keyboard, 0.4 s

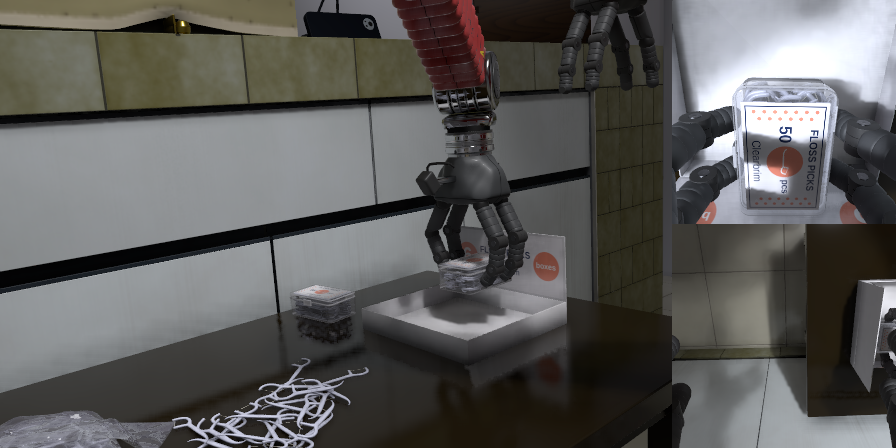R 371 -35 820, 0 100 0, -81 0 -58, 126, tips 18 -74 147, 18 74 147, -18 74 147, -18 -74 147. L 165 193 757, 0 100 0, -60 0 80, 51, tips 18 33 146, 18 -34 146, -18 -34 146, -18 33 146. Camera 260, -1 15 99, 100 8 0

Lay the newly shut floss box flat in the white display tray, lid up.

L> a1 f33 x15
